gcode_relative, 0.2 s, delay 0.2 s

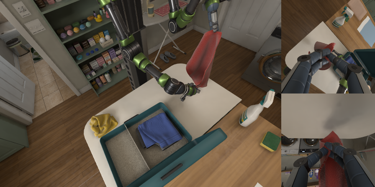R 588 9 136, -14 76 -64, -98 -19 -2, 0, tips 0 -8 145, 12 0 146, -12 3 147. L 540 125 486, 43 0 -90, 58 -76 28, 0, tips 0 5 144, 12 -3 146, -12 -3 146. Base. Camera 872 -543 895, -53 27 -81, 60 79 -13

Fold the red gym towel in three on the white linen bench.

T1 G91 G1 X-6.0 Y-17.5 Z14.4 A-3.2 B-0.3 C4.0 S0.0
T2 G91 G1 X-1.2 Y13.8 Z-5.3 A1.7 B-0.8 C-2.9 S0.2
